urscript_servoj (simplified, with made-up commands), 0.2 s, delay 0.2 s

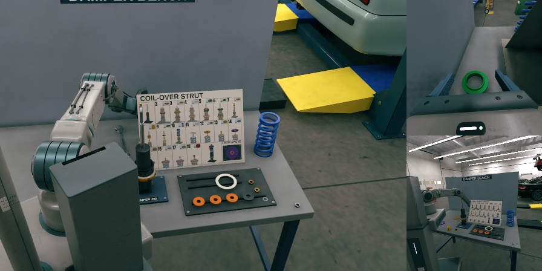R joints 38 87 0 49 -84 54 -51, 527 -587 69, -22 -85 -48, -97 25 0, 98. Torso joints 590. Base. Camera -647 177 1053, 60 -51 -62, -61 -79 6
servoj([0.6550, 1.5190, -0.0021, 0.8614, -1.4727, 0.9464, -0.8987])
rq_move(28)
set_torso([0.590])
set_base([0.000, 0.000, 0.0000])

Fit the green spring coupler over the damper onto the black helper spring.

servoj([0.6627, 1.5652, -0.0214, 0.8122, -1.4935, 0.9169, -0.8954])
set_base([0.000, 0.000, 0.0006])
